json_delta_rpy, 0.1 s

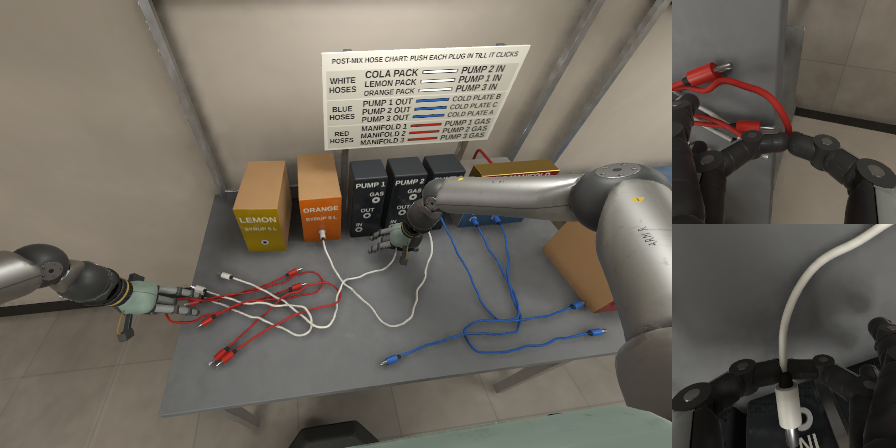R 633 -267 30, 28 7 -96, 26 95 14, 0, tips 0 -9 127, 23 77 145, 0 8 128, -23 77 145. L 501 392 51, 17 -19 -97, 0 98 -19, 0, tips 0 11 131, 23 -78 145, 0 -3 133, -23 -78 145. Base. Camera 133 -9 741, 66 -9 -75, -13 -99 0

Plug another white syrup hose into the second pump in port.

{"right": {"position": {"x": -2.7, "y": 1.2, "z": -6.8}, "rotation": {"roll": -0.4, "pitch": 0.0, "yaw": -1.8}}}
